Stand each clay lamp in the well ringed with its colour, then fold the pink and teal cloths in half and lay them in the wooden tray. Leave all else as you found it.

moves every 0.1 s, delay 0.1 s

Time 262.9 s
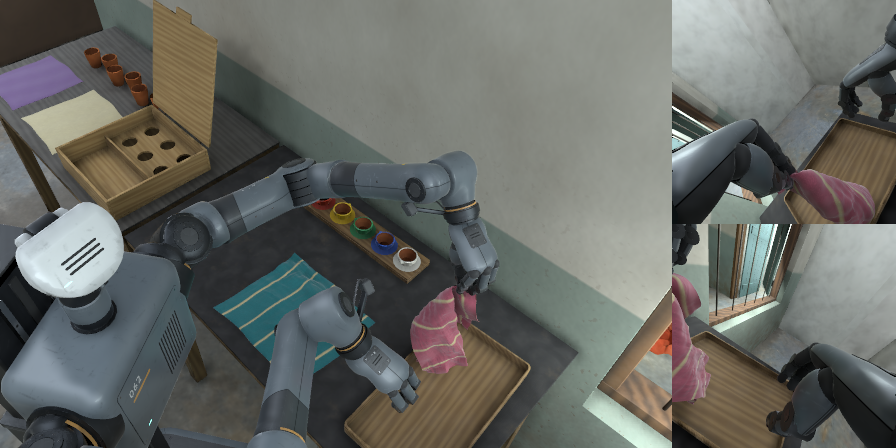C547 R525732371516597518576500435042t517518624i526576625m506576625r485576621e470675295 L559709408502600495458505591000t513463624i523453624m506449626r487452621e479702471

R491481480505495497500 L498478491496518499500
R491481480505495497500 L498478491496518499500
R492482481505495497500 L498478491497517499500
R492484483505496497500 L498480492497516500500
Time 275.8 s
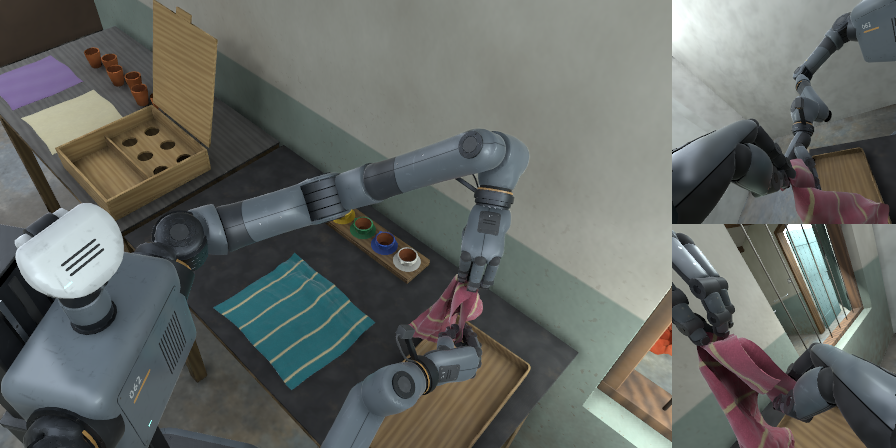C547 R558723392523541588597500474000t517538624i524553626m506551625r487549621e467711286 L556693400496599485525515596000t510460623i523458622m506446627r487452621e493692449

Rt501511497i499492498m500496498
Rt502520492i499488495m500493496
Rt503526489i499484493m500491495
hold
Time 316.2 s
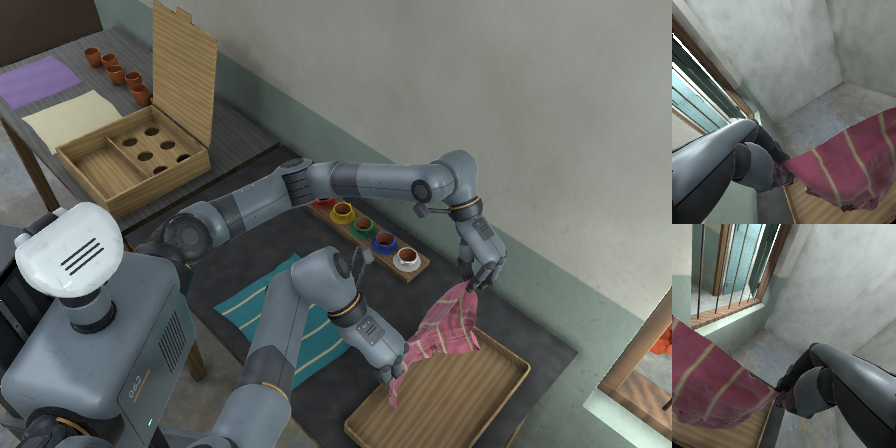C547 R521713371514599507570495429000t515543623i524551625m506549626r487547621e465658300 L564713413493599486430505572000t515458624i524449625m506449627r487453621e478703473

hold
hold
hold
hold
R504500496 L503500496
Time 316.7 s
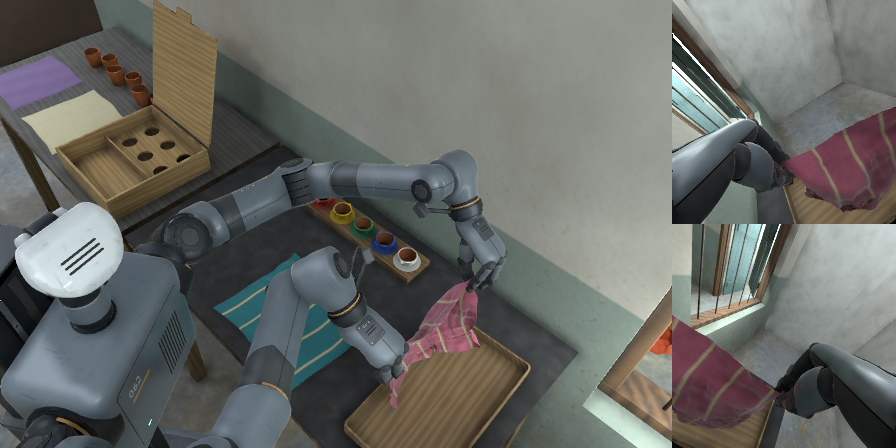C547 R521713371514599507570495429000t515543623i524551625m506549626r487547621e465658300 L564713413493599486430505572000t515458624i524449625m506449627r487453621e478703473

R508500492499500499500 L508501492
R514501486 L515501488499499499500
R520502481499499499500 L519502484498499498500
R522503479498499498500 L521502482498499498500
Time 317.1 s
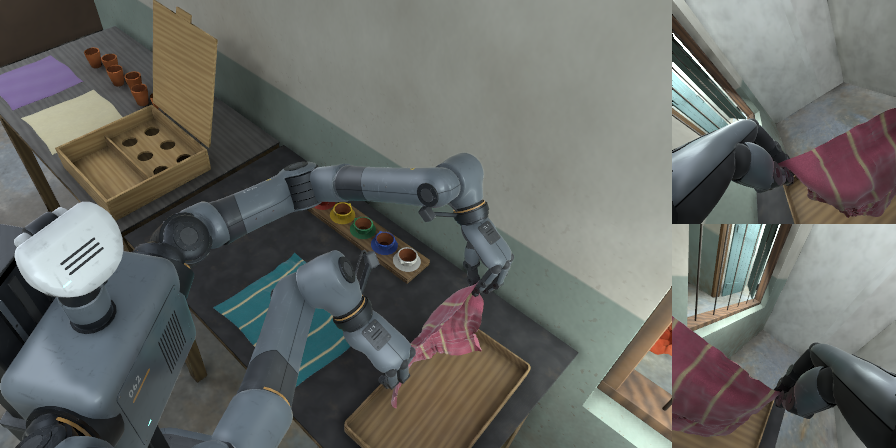C547 R525713368515599506570494429000t515543623i524551625m506549626r487547621e465658299 L567713410493599486430506571000t515458624i524449625m506449627r487453621e481703469

R521503479498499498500 L521502481498499498500
R519505481499499498500e498502492 L519504483498499498500
R516507483499500498500 L516508485498499498500
R513509486498500498500 L514511486
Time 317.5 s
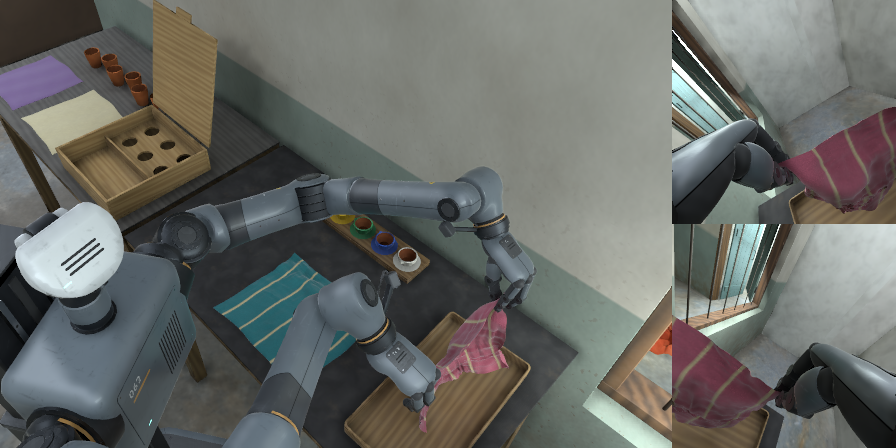C547 R534715359517598504571490430000t515543623i524551625m506549626r487547621e464660294 L576715402496598483429509570000t515458624i524449625m506449627r487453621e487704461

R511513487 L512513487499500498500
R511514486499500498500 L511514487498500498500
R510514487499500498500 L509513487498500498500
R506514492498500498500 L506513491499500498500
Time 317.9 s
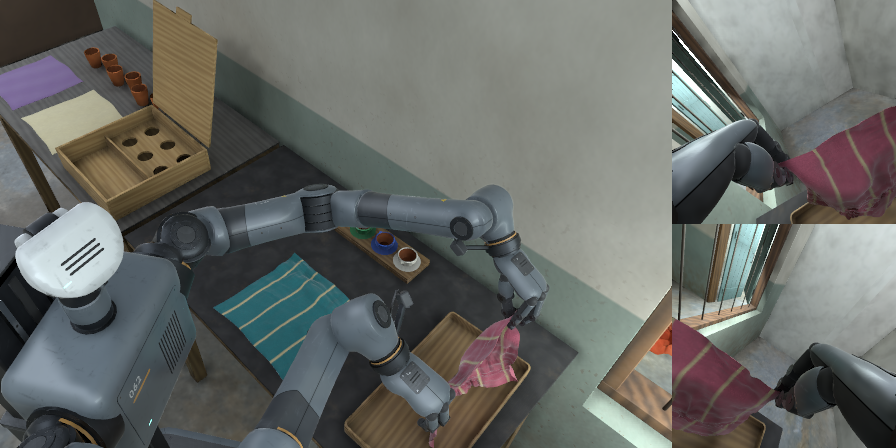C547 R540720352520598502571487431000t515543623i524551625m506549626r487547621e464663292 L582720396498598480430513570000t515458624i524449625m506449627r487453621e490706455

R501514496498500498500 L502514496499500498500
R495514502498500498500 L496515502498499498500
R491514507498500498500 L491514507497499498500e489511517
R489514510 L489514510498500498500e487509519
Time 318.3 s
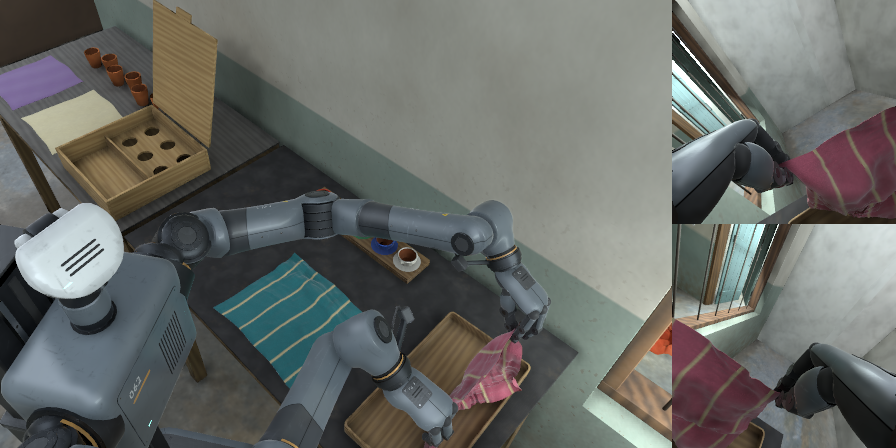C547 R541727350522597499570483431000t515543623i524551625m506549626r487547621e466666291 L583727393501598478430516569000t515458624i524449625m506449627r487453621e489710455

R488515510499500499500 L488514511
R487516511 L487515511
R487516512501500501500e504503508 L487516512500500501500
R486515514 L486516514501500502500
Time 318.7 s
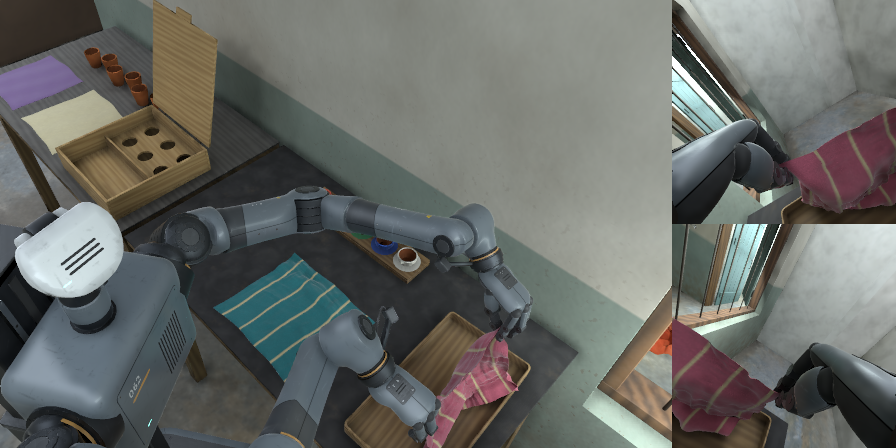C547 R536733355524597497570481431000t515543623i524551625m506549626r487547621e468668294 L578733398503597477430519569000t515459624i524449625m506449627r487453621e483714463

R485514515501500501500 L485515515
R484515515502500502500 L485515515501500502500
R485515515502500502500 L485516514502500502500
R485516515502500502500 L486516514502500502500
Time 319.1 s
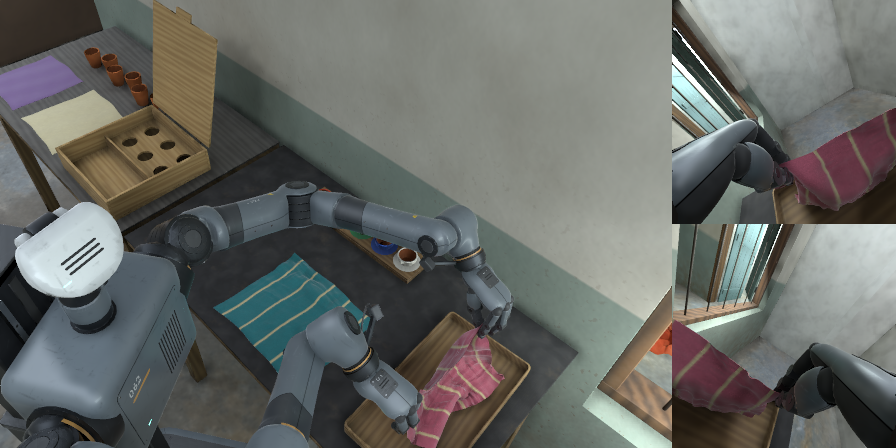C547 R529740361522598500571484431000t515543623i524551625m506549626r487547621e470670297 L572740404501598478429516569000t515458624i524449625m506449627r487453621e477717470

R485516514502500502500 L486516515502500502500
R485516514 L485516515
R487516514502500502500e504506511 L486516514502500502500
R491516510503500504500 L491515510503501504500
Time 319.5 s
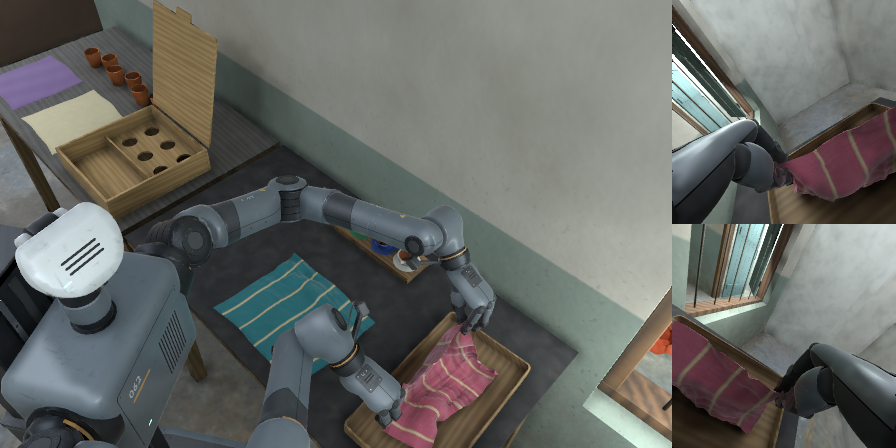C547 R523747368520598502571487431000t515543623i524551625m506549626r487547621e472674301 L565747411499598481429513569000t515458624i524449625m506449627r487453621e471718476

R498514505505500506500 L499515505505500506500
R507514498508500508500 L508515498508500509500
R514514492510500509500 L514514492510500510500
R515515490509500509500 L516514490509500509500
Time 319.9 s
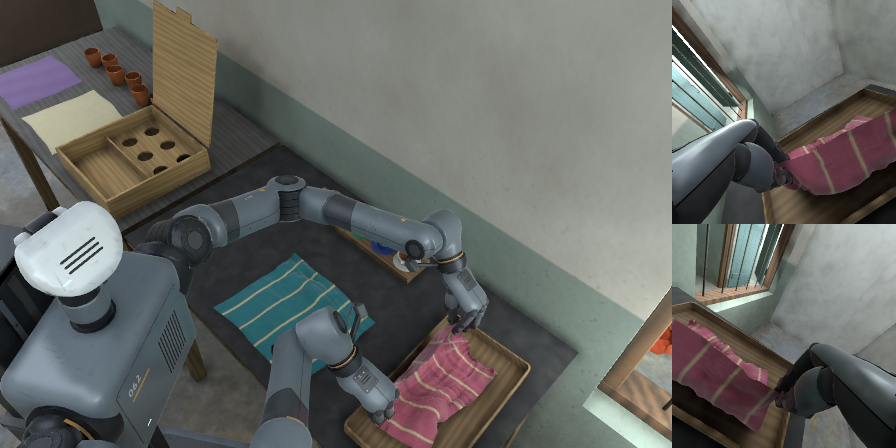C547 R522754371511599510572499430000t515543623i524551625m506549626r487547621e473678301 L564754414490599488429501570000t515458624i524449625m506449627r487453621e473718474

R515515490508500508500 L515514490508500508500
R514515491507500507500 L513515491507500506500
R513515491506500506500 L513516491507500505500
R512516491506500506500 L513515491507500505500
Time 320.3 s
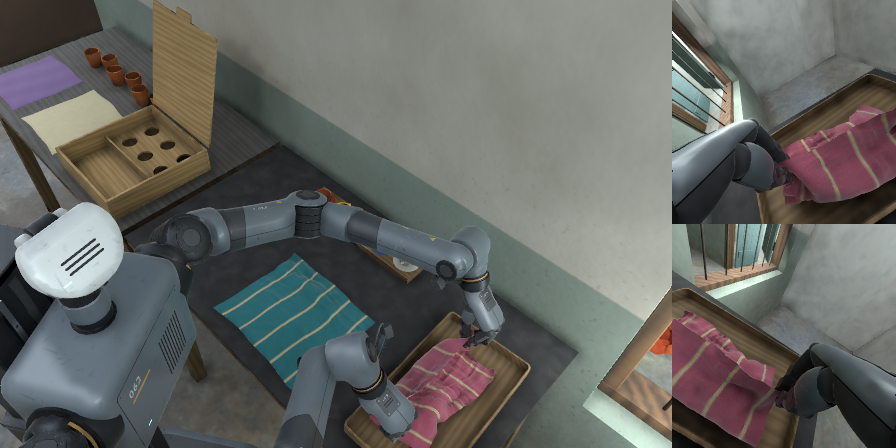C547 R528761367499598522570517431000t515544623i524551625m506549626r487547621e472684295 L570761410477597500430483569000t515458624i524448625m506448627r487453621e483717461

R512515491506500506500 L512515491506500505500
R509512493504501504500e499506496 L510512493504500504500
R506507496503500502500e500503499 L506507495503500503500
R502503499 L502503498
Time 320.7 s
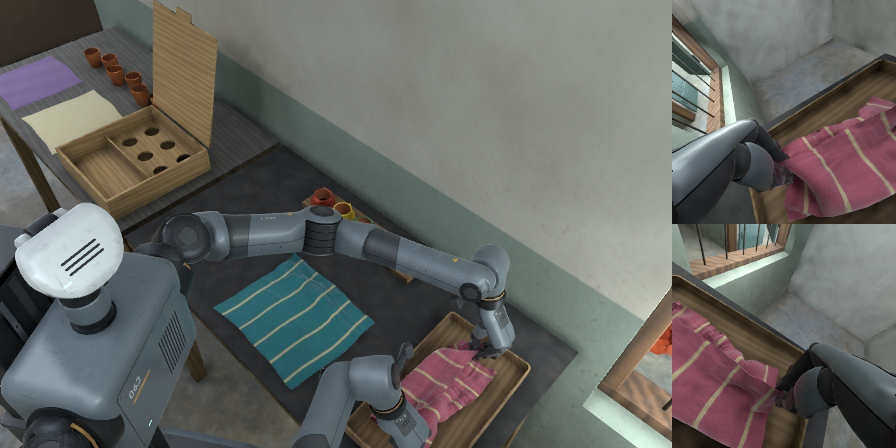C547 R533767363491595530568528433000t515544623i524551625m506549626r487547621e472689292 L575767407469595509432472567000t515458624i524448625m506448627r487453621e490716449

hold
L500500501500500499500
hold
hold
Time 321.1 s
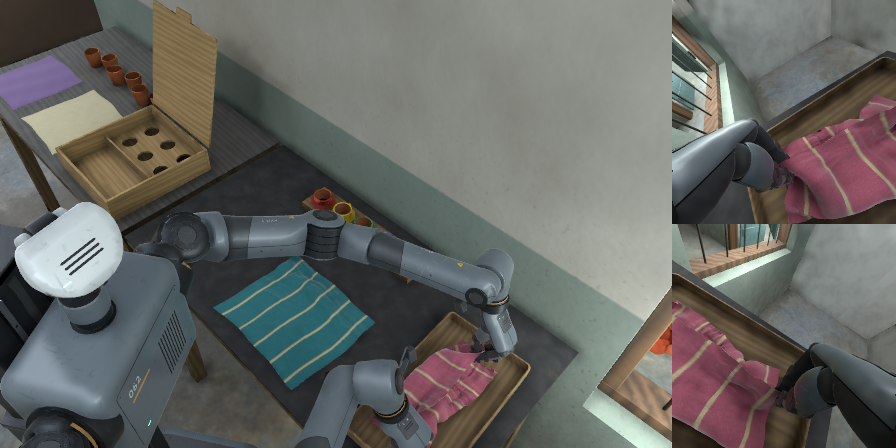C547 R533768363490594531569529433000t515544623i524551625m506549626r487547621e471689292 L576768406468594510432470567000t515458624i524448625m506448627r487453621e491716446

hold
R503502498500500501500 L502501498
R506504496499500502500 L504502496
R509506493499500503500 L507504493501500499500
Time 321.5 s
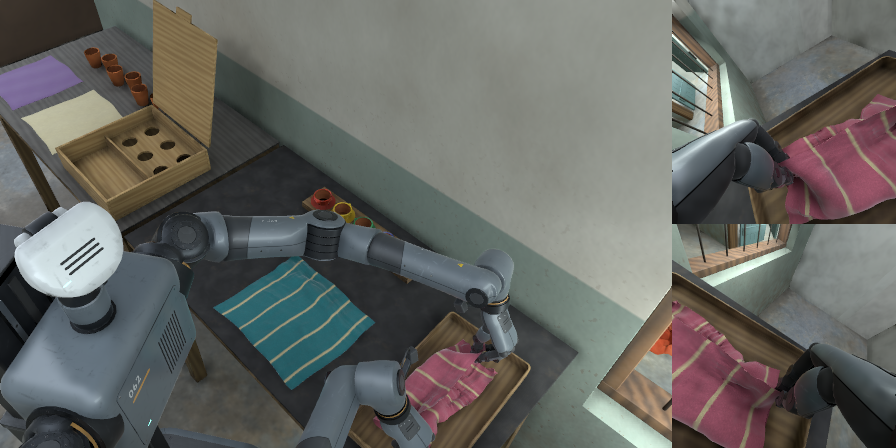C547 R534769363489594531568530433000t515544623i524551625m506549626r487547621e472689292 L576768406469594510432470567000t515458624i524448625m506448627r487453621e492716446

R511507491499499504500 L510505491502501498500
R512508491499499504500 L511505490
R513508491499499503500 L511505490501500498500
R513508491499498503500 L511505490501500498500
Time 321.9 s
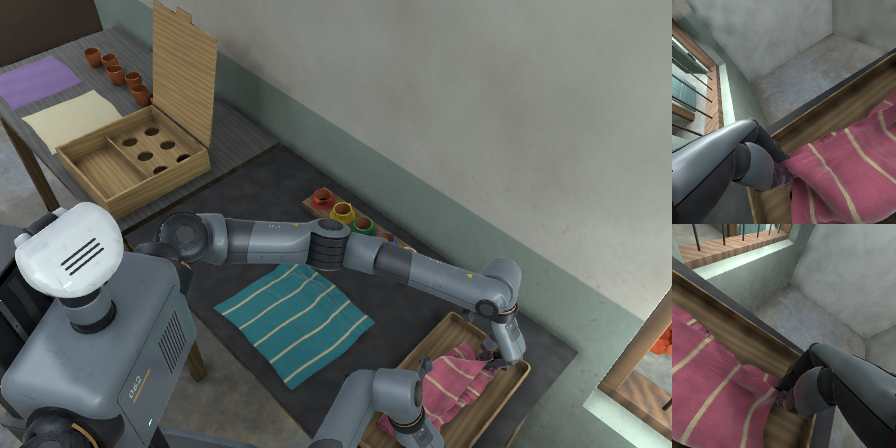C547 R539772359483594529567533434000t515544623i524551625m506549626r487547621e472692294 L581771402470595512432470567000t515458624i524448625m506448627r487453621e494714438

R511507492499498503500i499485494 L510504491501501498500t505476490
R508505494499499502500t503513495i499491496m500497497r500504500 L507503494t504485494i499508497m500505496r500496500
R505502497499500501500t502498499i500503499m500507499r499508500 L504502497t502500498i501493500m500495498r499492500
Rt502488500i501512500m500514499r498518502 Lt502511499i501490499m500487500r499488500
